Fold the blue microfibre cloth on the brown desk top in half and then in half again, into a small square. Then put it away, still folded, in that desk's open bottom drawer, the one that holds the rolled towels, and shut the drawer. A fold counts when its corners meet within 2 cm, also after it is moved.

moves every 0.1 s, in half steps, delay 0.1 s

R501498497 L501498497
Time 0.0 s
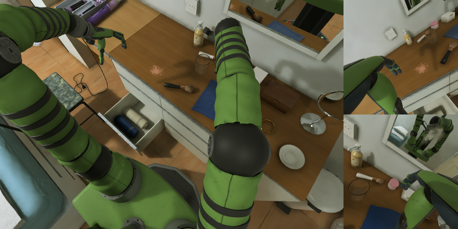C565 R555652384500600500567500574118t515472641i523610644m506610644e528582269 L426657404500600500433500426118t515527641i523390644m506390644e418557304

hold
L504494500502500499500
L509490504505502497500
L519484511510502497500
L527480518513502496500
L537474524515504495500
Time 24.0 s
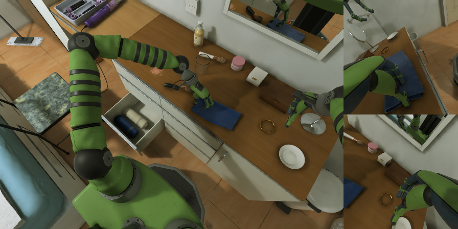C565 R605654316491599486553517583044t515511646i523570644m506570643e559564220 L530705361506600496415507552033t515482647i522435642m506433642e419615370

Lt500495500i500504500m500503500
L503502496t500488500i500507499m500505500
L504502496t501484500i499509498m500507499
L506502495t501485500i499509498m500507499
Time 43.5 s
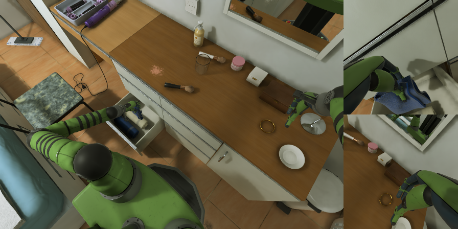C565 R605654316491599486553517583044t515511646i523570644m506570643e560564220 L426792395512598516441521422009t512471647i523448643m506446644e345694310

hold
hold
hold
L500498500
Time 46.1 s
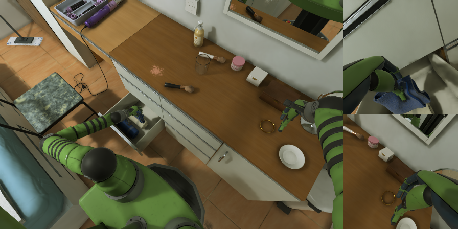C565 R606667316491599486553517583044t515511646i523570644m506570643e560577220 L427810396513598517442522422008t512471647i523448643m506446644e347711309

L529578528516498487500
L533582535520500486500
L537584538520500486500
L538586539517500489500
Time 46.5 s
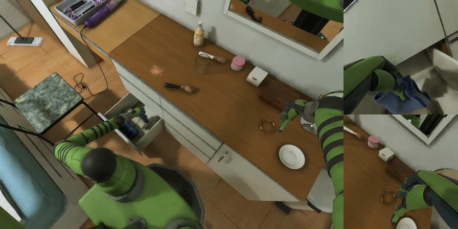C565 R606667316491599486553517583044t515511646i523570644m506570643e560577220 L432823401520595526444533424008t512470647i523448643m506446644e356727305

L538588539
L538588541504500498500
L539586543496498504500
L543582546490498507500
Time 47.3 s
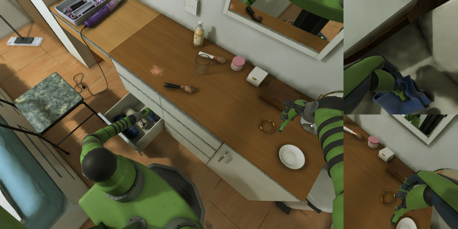C565 R606667316491599486553517583044t515511646i523570644m506570643e560577220 L445850416516596521443526422008t512470647i523448643m506446644e384740325

L538540544489500510500
L531528536493500508500
L521516523
hold
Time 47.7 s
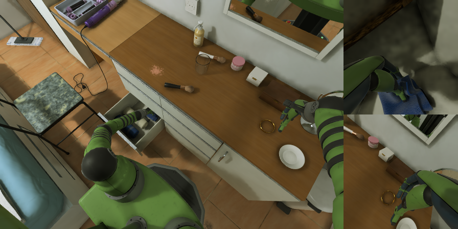C565 R606667316491599486553517583044t515511646i523570644m506570643e560577220 L450856422512598516442520421008t512471647i523448643m506446644e396739335

hold
hold
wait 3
L501496502502500499500m500505498
L502494504504500498500t503498500i500500499m500499499
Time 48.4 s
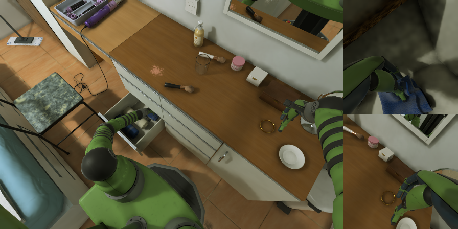C565 R606667316491599486553517583044t515511646i523570644m506570643e560577220 L450857422511598516442519421008t512471647i523448643m506446644e397739336

L504494504504500496500t503512500i500487501m500487500
L504494504504500496500t503522500i500478501m500480500
L507494505504500496500t502523499i500479500m500481500
L505492506505500497500t501518498i500488500m500490500
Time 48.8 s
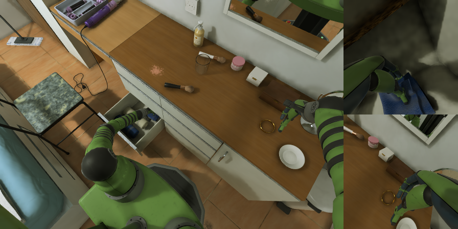C565 R606667316491599486553517583044t515511646i523570644m506570643e560577220 L451856423513598518442522422040t515485647i523431644m506430644e398740335

L507492505505500497500t500511498i500497500e505504497
L506492504507500496500t500507498e502502499
L503488501508500494500t500503499e494500496
L497484495512500492500t500499500e481500489
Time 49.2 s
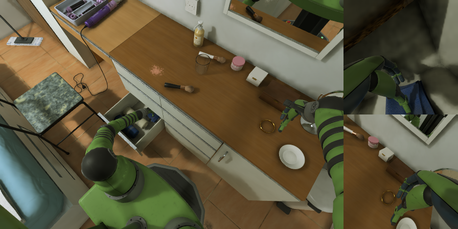C565 R606667316491599486553517583044t515511646i523570644m506570643e560577220 L452855424515597520442525422059t515499645i523425644m506424644e398741334

L489476487518500487500t500496501e467504474
L484468481523500484500t500496501e454506462
L472458471524500481500t500496501
L462448461521500483500t500498500
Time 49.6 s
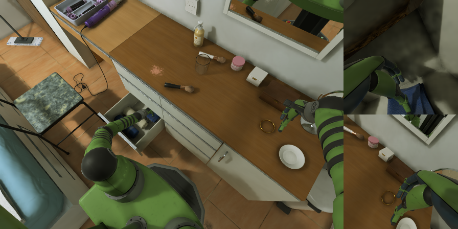C565 R606667316491599486553517583044t515511646i523570644m506570643e560577220 L451852423522593529444536425056t515496646i523425644m506424644e391741329

L450438445516500487500
L442432433
L436430425e403494383
L433428424e409486385
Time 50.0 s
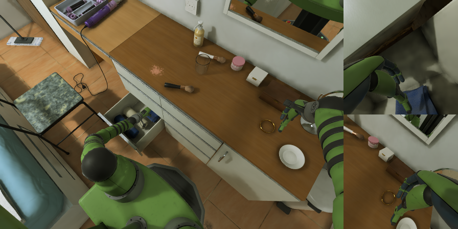C565 R606667316491599486553517583044t515511646i523570644m506570643e560577220 L444842415527589537447546429054t515494646i523425644m506424644e376741314

L430428423498500501500e412474392
L431428425495500503500e415462406
L434428426493500504500
L437432428494500505500
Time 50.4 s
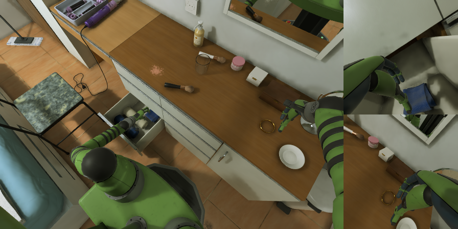C565 R606667316491599486553517583044t515511646i523570644m506570643e560577220 L433831403526589536447545428054t515494646i523425644m506424644e363737297

L443438435496500504500
L452448444495500503500
L468464462
hold
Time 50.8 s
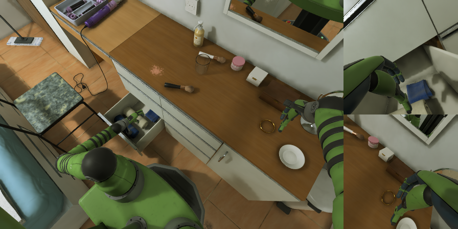C565 R606667316491599486553517583044t515511646i523570644m506570643e560577220 L424822392524591534446541427054t515494646i523425644m506424644e353729289

hold
hold
hold
hold
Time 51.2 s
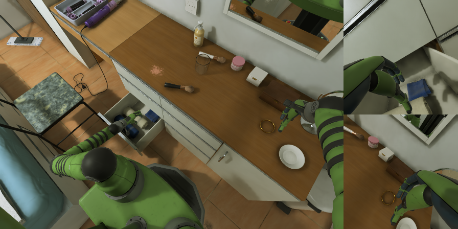C565 R606667316491599486553517583044t515511646i523570644m506570643e560577220 L423821391524591533446541426054t515494646i523425644m506424644e352727288

hold
hold
L501498502
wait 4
L488476481498498501500t500495501i500506500m500506500
L479458463t500489501i500512500m500512500
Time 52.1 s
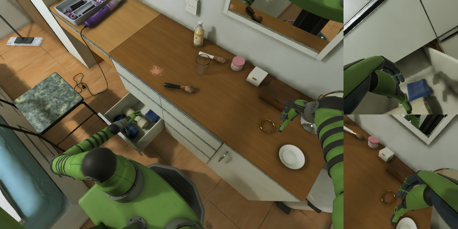C565 R606667316491599486553517583044t515511646i523570644m506570643e560577220 L423821391524591533446541426054t515494646i523425644m506424644e352727288

L476450456496496502500t500488501i500513500m500512500
L479458463496496502500t500489500i500513500m500513500
L486468471495496503500t500489500i500513500m500513500
L488474477495496503500t500489500i500506500m500511500
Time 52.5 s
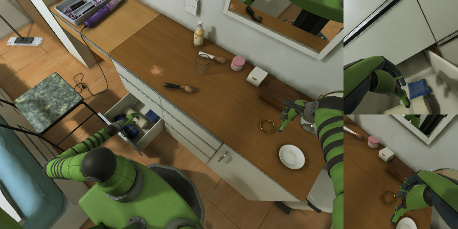C565 R606667316491599486553517583044t515511646i523570644m506570643e560577220 L419813385522592531447539424021t515479647i523443644m506443644e347722282

L488476477495496503500t500490499i500506499e481472489
L488476477496496502500t500497500i499504499m500502499e475462499
L487474478496496502500t500487499i498512496m500505497e472454507
L487472479496496502500t500499500i500501500m500501500e470450513
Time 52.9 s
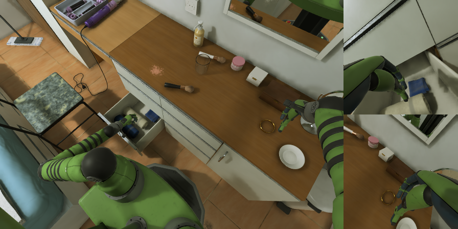C565 R606667316491599486553517583044t515511646i523570644m506570643e560577220 L417811381521593529448536422006t515470646i523449643m506449643e344717281

L481460467495492503500t500490499i500503498m500503499e462426517
L471442447491490504500t500503500i501496502m500498502e447386524
L458428425487486506500m500498501e441350534
L446430409486484507500e443330533
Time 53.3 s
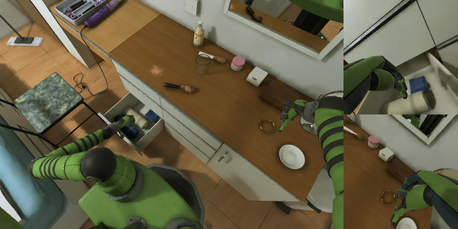C565 R605667316491599486553517583044t515511646i523570644m506570643e560577220 L414804376517595527451532419000t515466646i523451643m506451643e337702284

L437444395484482508500i500499500m500499500e456330538
L429464388484482508500e470348530
L424478384483482506500e482364527
L421488383481482507500e490382521
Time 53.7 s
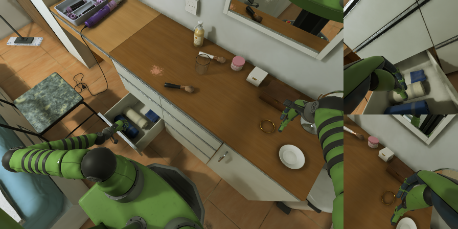C565 R606667316491599486553517583044t515511646i523570644m506570643e560577220 L404796359511597520457523413004t515469646i523449644m506449644e331677288

R499498498 L422500385481482507500e496404524
L426518387482482509500e503434532
L437548404482482509500e509476558
L456584435484484508500e518526589
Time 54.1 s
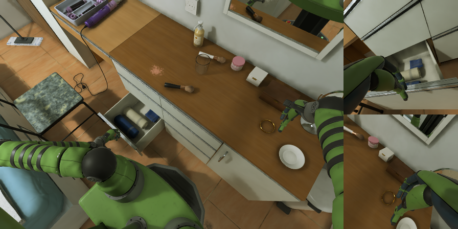C565 R605667316491599486553517583044t515511646i523570644m506570643e560577220 L390798338505599511467512406004t515469646i523449644m506449644e330665292

L478614469487488506500e529570615
L498628496e538600617
L515616517
R501500497 L530584534
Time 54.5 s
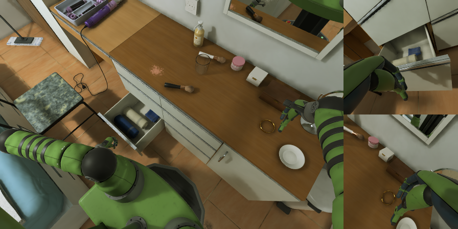C565 R605667316491599486553517583044t515511646i523570644m506570643e560577220 L387814335502600506471506404004t515469646i523449644m506449644e335678309

L540548545
L546522548
L550506555
L562500565
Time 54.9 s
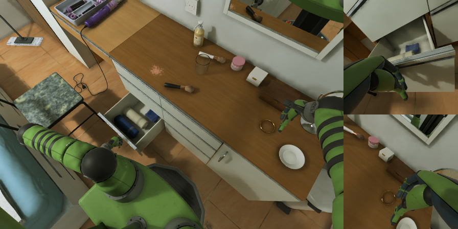C565 R605667316491599486553517583044t515511646i523570644m506570643e560577220 L393823341502600505472505404003t515469646i523449644m506452643e339685316

L577498582m501496501e543516577
L584498592m501495501e552518586
L588498597m501494502e559516591
L590496600i501498501e564514593
